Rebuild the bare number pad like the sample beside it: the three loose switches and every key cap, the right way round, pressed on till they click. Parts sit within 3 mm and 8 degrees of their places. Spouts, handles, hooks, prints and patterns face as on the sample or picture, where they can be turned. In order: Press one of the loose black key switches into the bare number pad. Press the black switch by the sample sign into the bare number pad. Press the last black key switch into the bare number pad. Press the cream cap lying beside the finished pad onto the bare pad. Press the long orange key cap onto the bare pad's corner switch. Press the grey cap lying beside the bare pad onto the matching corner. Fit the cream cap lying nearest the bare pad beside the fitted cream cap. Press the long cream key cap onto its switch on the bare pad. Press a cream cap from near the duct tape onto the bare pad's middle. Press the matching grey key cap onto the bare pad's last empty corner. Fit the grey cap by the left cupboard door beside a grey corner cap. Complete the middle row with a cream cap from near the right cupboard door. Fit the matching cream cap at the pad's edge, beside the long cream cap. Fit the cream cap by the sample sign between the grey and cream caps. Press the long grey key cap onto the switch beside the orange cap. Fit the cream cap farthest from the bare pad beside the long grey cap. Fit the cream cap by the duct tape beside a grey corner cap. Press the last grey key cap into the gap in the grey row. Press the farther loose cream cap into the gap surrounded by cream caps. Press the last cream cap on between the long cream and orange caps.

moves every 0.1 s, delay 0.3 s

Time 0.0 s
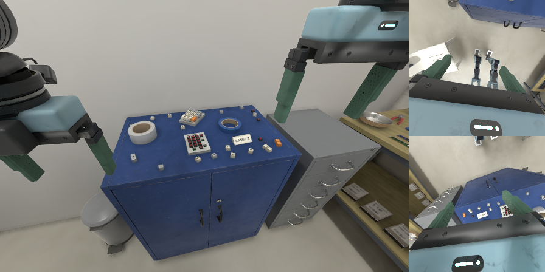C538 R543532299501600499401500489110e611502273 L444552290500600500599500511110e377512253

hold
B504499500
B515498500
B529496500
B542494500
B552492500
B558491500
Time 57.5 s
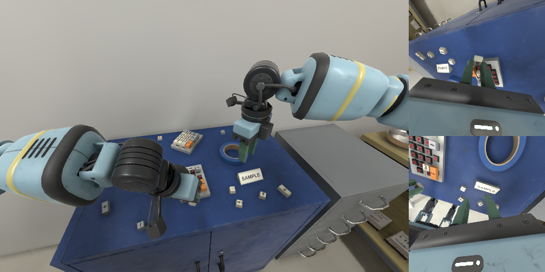C538 R535581325501600497564502577036e605530291 L493596305534591521406531516017e398546281

L499497507478461499500e510499505
L499498507479461500500e511498505
L500498507480462501500e511498505
L500498507480461502500e511497505
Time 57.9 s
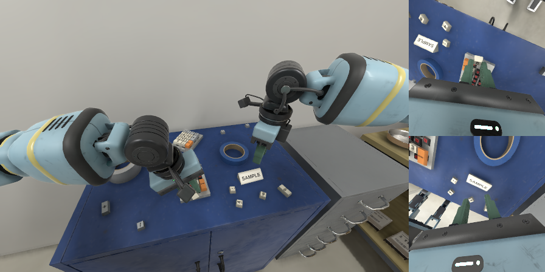C538 R540581325499600500557500582036e609530289 L493594308531595509417531454017e402545283

L500499507480461504500e512497505
L500499507481461505500e512496505
L500499507481461507500e513495505
L499501506481461508500e514495505
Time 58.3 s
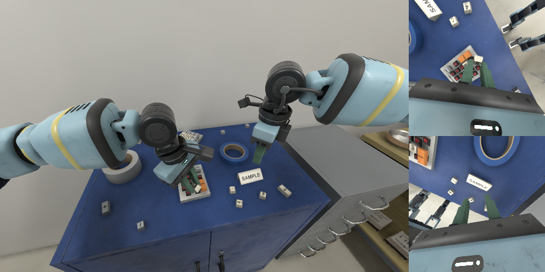C538 R540581324500600500558500582036e609530289 L493593311527596496458508409017e406544285

L500500507482461509500
L500500507482461511500
L500501507482461512500
L500501507483461513500e517495505
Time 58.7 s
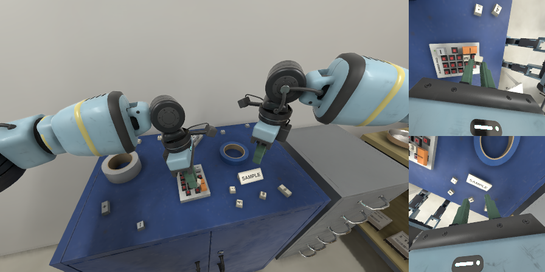C538 R540581325500600500558500582036e609530289 L493593314523596483516479404017e412542287

L499502507484461515500e517494504
L500502507484462516500e519496504
L500501507485463517500e520497504
L500503506485463518500e522499505
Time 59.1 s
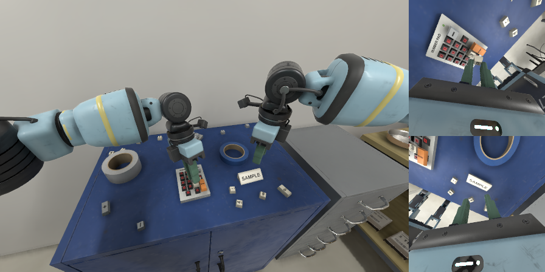C538 R540581325500600500558500582036e609530289 L493593317519593468575466444017e420541289

L500503506486465519500e521500503
L499503506488470517500e520501503
L499504505490476515500e517502501
L500503503494484510500
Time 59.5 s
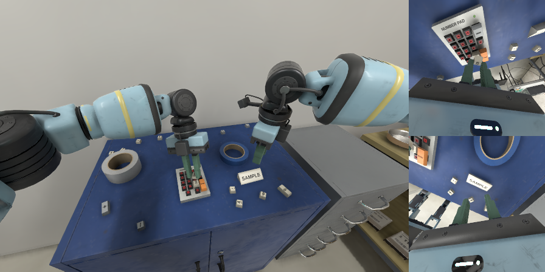C538 R540581325500600500558500582036e609530289 L493594319516589458598480493017e429540291

L500503501497492505500
hold
hold
hold
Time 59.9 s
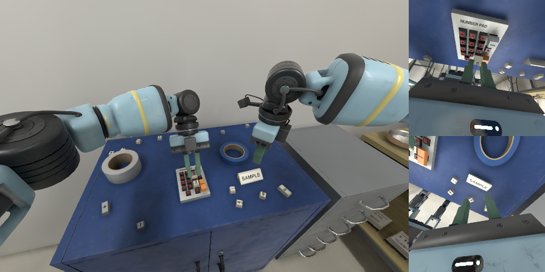C538 R540581325500600500558500582036e609530289 L493595321513586450597500526017e434541291

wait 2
L501502500499500500500
L502505499
L502507499
L501507499500500500494
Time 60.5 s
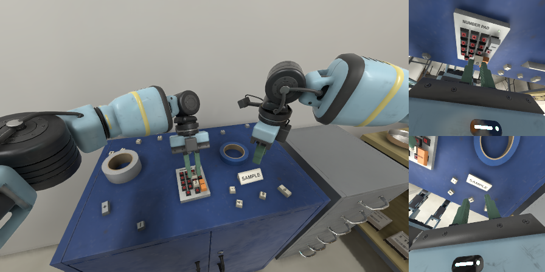C538 R540581325500600500558500582036e609530289 L493596321513586450597500526017e434541291

L500507500
L499506500
L500506500
L500507500
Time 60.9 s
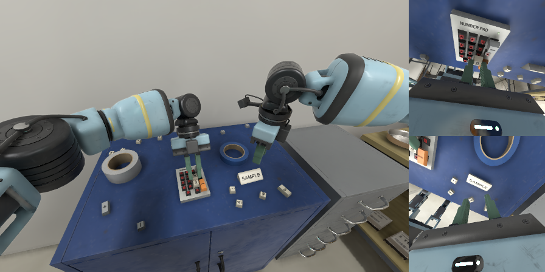C538 R540581325500600500558500582036e609530289 L493599321513585450597500526016e435543291

L500508500
L500509500
L500505500
L500501500500500500510
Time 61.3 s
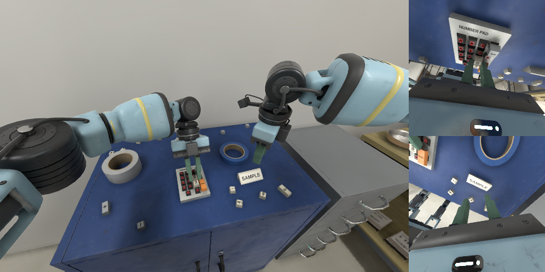C538 R540581325500600500558500582036e609530289 L493600321513585450597500526016e435544292

L500501500500500500505
hold
hold
hold
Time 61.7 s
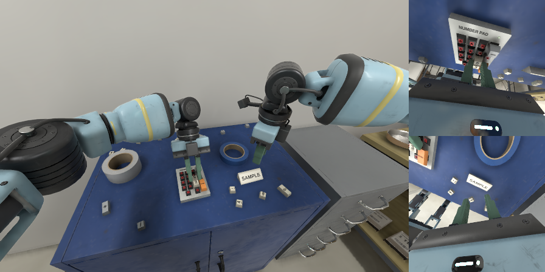C538 R540581325500600500558500582036e609530289 L493600321514585449597500526026e435544291

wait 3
R502501499500498499500 L500496499
R504501498501495498509 L499491500500500500504
R510503497502488496500 L491480504501496502500
R515505495503480493500 L479472509503490504500e481477497
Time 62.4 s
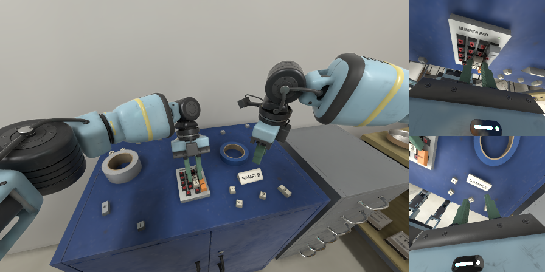C538 R540581325500600500558500582036e609530289 L493600321513585450597500526021e434544291

R521508492503473490500 L463472516505482507500e469473494
R525510490503468487500 L449476521506476509500e461477491
R527513490501465486500 L442482524506473508500e458481488
R526515491500465485500 L441486525506471508500
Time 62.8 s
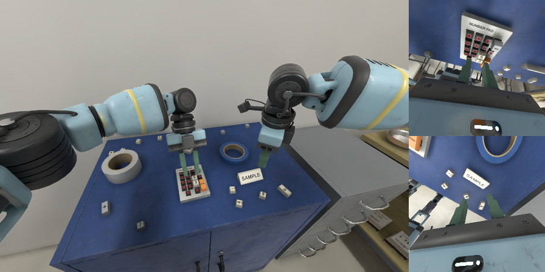C538 R545583323507600504537494593045e612530287 L487591323515587454593503536025e426536290

R527519491499466484500 L440491525506470507500
R526522490498468484500 L440494525506470506500
R521526492497474486500e507506496 L440497525505470504500e470496485
R515527495497481489500 L440500525505470503500e474496486
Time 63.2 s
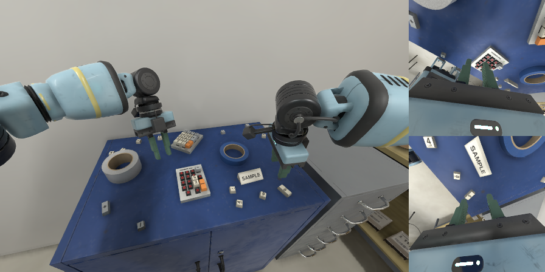C538 R558590318525596515478491597045e617532284 L459583335520594471566509575025e409529284

R508521497498489494500 L440504526505469502500
R503512499 L441508526504469500500
R501505500 L443516524504471499500
L448524522504473499500
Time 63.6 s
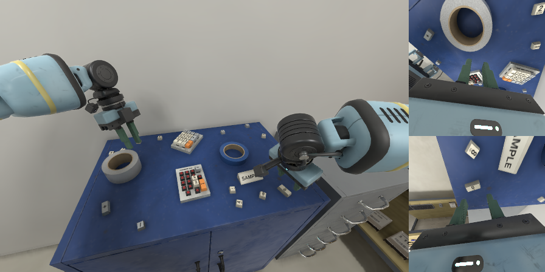C538 R565600315535591521449500586045e619536283 L433583347525596489524505597025e397528278

L465534514502482499500
L483537507501492499500e498516501
L495528503501497500500e499511501
L500514501e499506500
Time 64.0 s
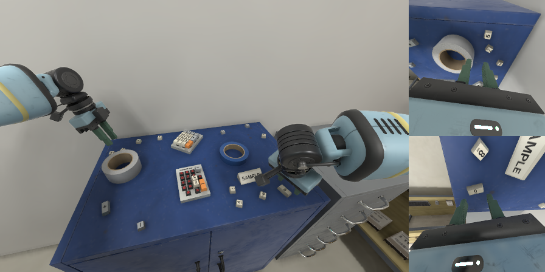C538 R565602315535591521449500586045e619536283 L412593355529596503487501599025e392536276

L501505500
hold
hold
hold
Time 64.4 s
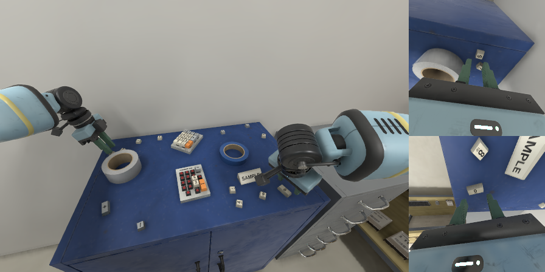C538 R565602315535591521449500586045e619536283 L410601356529596505484500599025e391540277

hold
R500505500
R500510501
R500512501
R500510500
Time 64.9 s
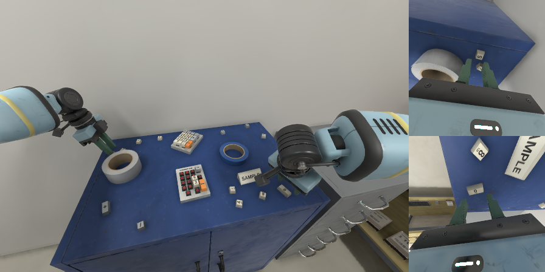C538 R565602315535591521449500586045e619537283 L410601356529596505484500599025e392540277

R499506500
R499503500
R500501500
hold
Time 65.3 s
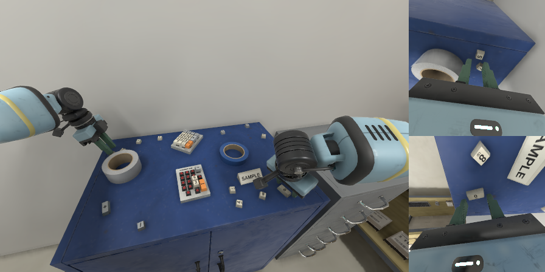C538 R565607315535591520449500586045e618539283 L410601356529596505484500599025e392540277

R500500500500500500489
R500500500
hold
hold
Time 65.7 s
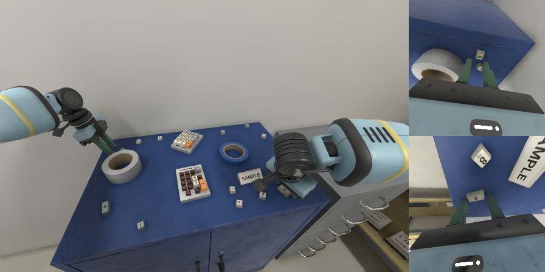C538 R565607316535591521449500586038e618539284 L410601356529596505484500599025e391540277

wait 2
R500497500
R498491500500501500500
R491480499500506502500
R482472498500512504500
R469471497500521506500
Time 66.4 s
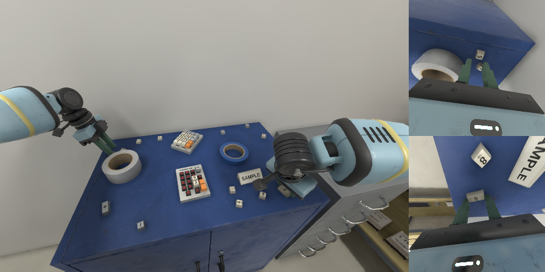C538 R565606316535591520449500586036e618538284 L410601356529596505484500599025e392540277

R457475497499529508500e468486521
R451480496499533508500e463488522
R450485496499534507500e460492521
R450490495498535505500e460496519
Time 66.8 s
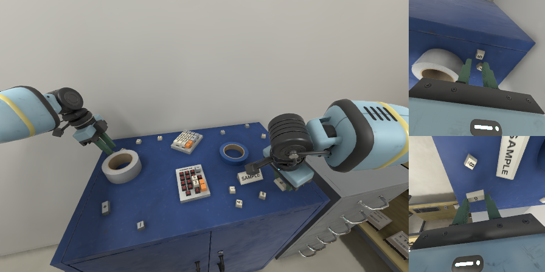C538 R555595315532594513471497596036e609533290 L410601356528596505484500599025e391540277

R449494495497536504500e459498517
R449496496497536503500
R449499496497536501500
R449501495496535499500
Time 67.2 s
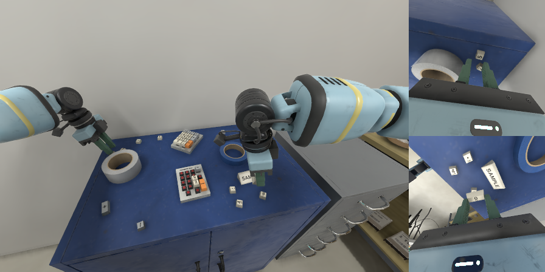C538 R530589312525597493530500596036e591530298 L410601356529596505484500599025e391539277

R450503495495535498500
R450507496495535497500
R452510496494533495500
R459515496495528495500
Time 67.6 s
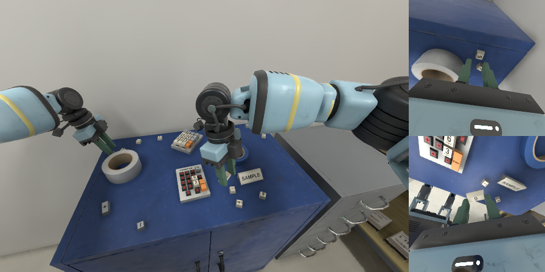C538 R511589311519596477569503572036e573532303 L410601356529596505484500599025e392540277

R468517498496522496500
R482515499498513497500
R494510500499505499500
R499505500
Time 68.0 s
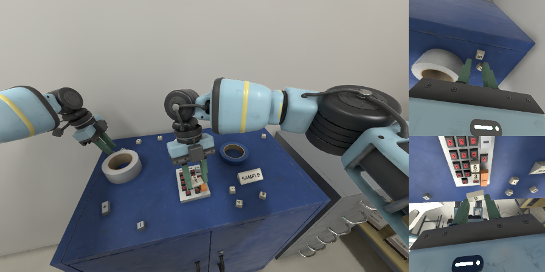C538 R492594309512592463594501534036e557537304 L410601356529596505484500599025e392540277

hold
hold
hold
hold
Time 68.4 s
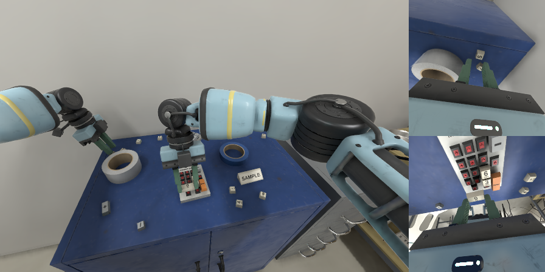C538 R488597309511591460597500526036e555539304 L410601356529596505484500599025e392540277

R500505500500500499500 L499503501500502500500
R500510499501500499495 L499505503500503500500
R500511499e499500500 L500507503
R500508500e499500500 L500506501500501500500
R500507500 L500505500
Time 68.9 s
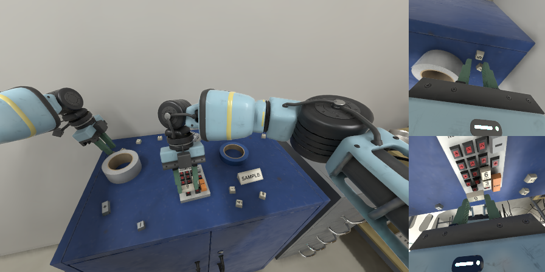C538 R488599309511591461597499526036e554540304 L410602357529596504486500599025e393541278

R500507500 L500505500
R500508500 L500505500
R500509500 L499504500
R500505500
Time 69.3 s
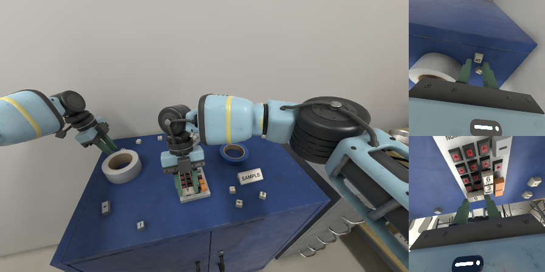C538 R488602309511592461597499526036e554540304 L410604357529596504487500599025e393542278

R500502500 L500502501
R500501500500500499510 L500501501500500500489
R500501500500500500504
R500501500500500500500
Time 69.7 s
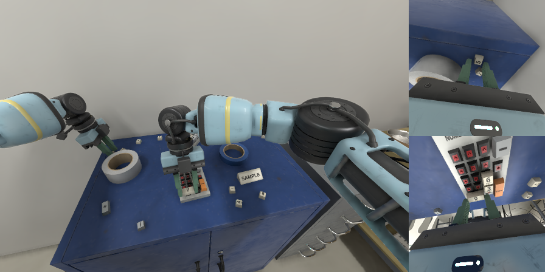C538 R488602309511591461597499526036e554540304 L410606357529596504487500599025e393543278

hold
hold
hold
R500496500 L500497500
R500491501500500500486 L500491500
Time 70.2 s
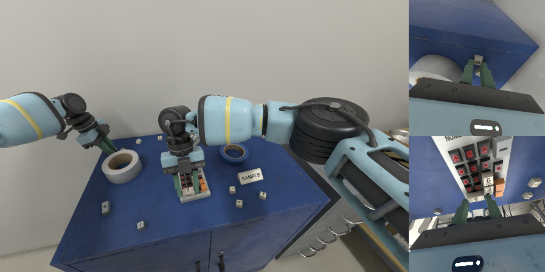C538 R488602309512591461597499526040e554541304 L410605357529596504487500599017e393543278

R503481508503500501500 L502477499500502500500
R508473518506500502500 L505465498501506501500
R514473535511500503500 L516462493504518504500e498474495
R519479548515500504500 L528467487507530507500
R522485555517500505500 L535476483507537508500
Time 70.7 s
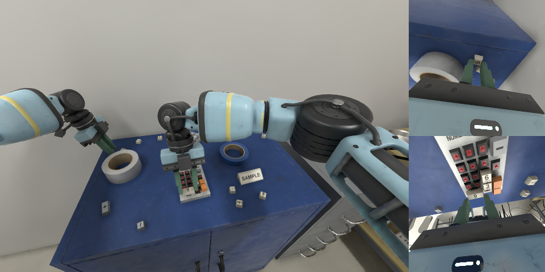C538 R489596311511593464597499526026e556536303 L411599357529596503490500599017e393538277

R523489558518500505500 L536484483506540508500
R523494559519500505500 L536490483505541508500e506486500
R523497559519500505500 L536493483504541508500e509487502
R524500559519500505500 L537495483503541508500e512490505
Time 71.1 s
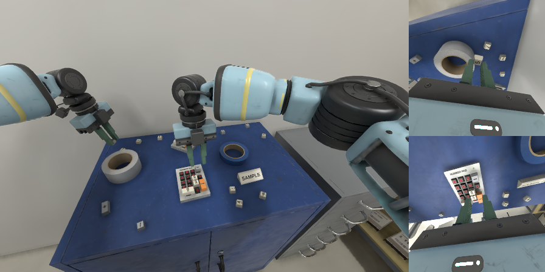C538 R499587335504599488597499526026e564530303 L424585350518598501542491590017e392529275

R523503559519500505500 L536498483502541508500e514493507
R522504560519500505500 L537497484501541507500e518492509
R523512558518500505500 L536501483499541507500e519495509
R522515557518500505500 L536500483498541507500
